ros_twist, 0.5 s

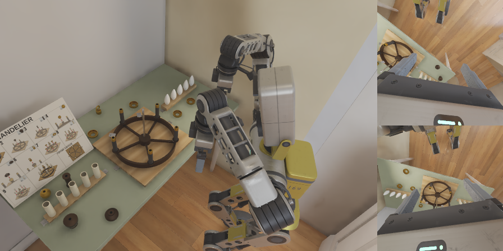R 264 -92 495, 0 0 -100, 0 100 0, 110. L 302 160 486, 0 0 -100, 0 100 0, 110. Base. Camera 319 663 1147, 4 -67 -74, -98 -15 8

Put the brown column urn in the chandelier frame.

right_twist: {linear: {x: 0.000, y: 0.000, z: 0.000}, angular: {x: 0.00, y: 0.00, z: 0.00}}
right_gripper: {position: 0.110}
left_twist: {linear: {x: 0.000, y: 0.000, z: 0.000}, angular: {x: 0.00, y: 0.00, z: 0.00}}
left_gripper: {position: 0.110}
cmd_vel: {linear: {x: 0.243, y: 0.004}, angular: {z: 0.079}}
